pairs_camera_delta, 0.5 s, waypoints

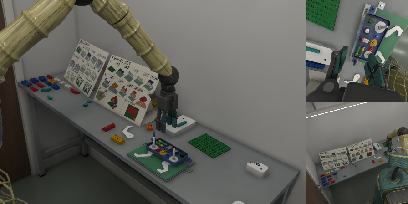R 59 102 1314, -2 91 42, -71 28 -65, 60. Base. Camera 781, 3 -90 -43

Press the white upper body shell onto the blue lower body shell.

position x=+2 y=-4 z=-1 rotation rx=+0.4 ry=-0.3 rz=+0.6 | base forward=+0 left=+0 turn_left=+0.0
